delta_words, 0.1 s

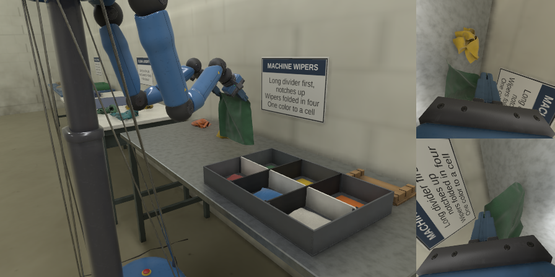R 159 232 1413, 56 69 47, -60 72 -36, 2. L 44 233 1599, 52 69 50, 59 -72 37, 2. Base. Camera 512, -1 29 96, 100 5 0

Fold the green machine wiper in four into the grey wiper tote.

R left 2 down 16 near 3 tipaway 0 close 2 L left 4 down 17 cw 1 close 2 B500500500
